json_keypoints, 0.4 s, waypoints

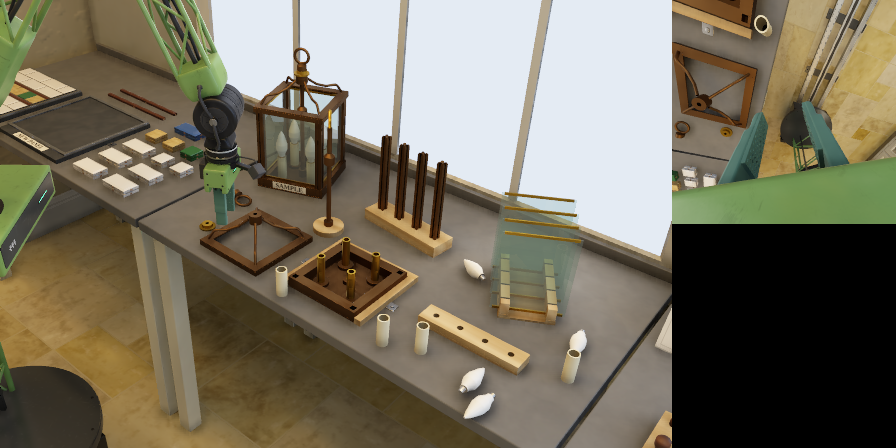R 644 -55 202, -1 0 -100, -17 -99 0, 46. Base. Camera 838 -1357 1029, 3 84 -54, 100 -2 2
{"arm": {"points": [645.4, -54.4, 321.8, 649.7, -22.1, 201.6, 638.6, -87.1, 201.9]}, "base": [0.0, 0.0, 0.000]}

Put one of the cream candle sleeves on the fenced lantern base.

{"arm": {"points": [758.5, -64.3, 208.3, 765.4, -32.2, 88.3, 751.8, -96.8, 88.3]}, "base": [0.2, -0.1, 0.000]}
